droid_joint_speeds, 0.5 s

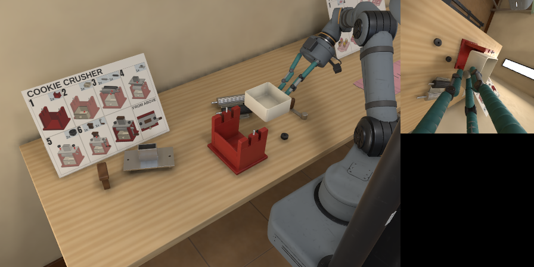R joints 73 -39 41 75 -1 115 -142, 468 -179 187, -1 74 -67, -88 32 36, 23. Torso joints 770. Base. Camera -187 591 872, 62 -40 -67, -55 -83 -1

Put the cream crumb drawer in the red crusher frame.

[0.09, -0.09, 0.36, 0.07, 0.24, -0.48, -0.03, 0.90, 0.002, 0.000, 0.000, 0.000]
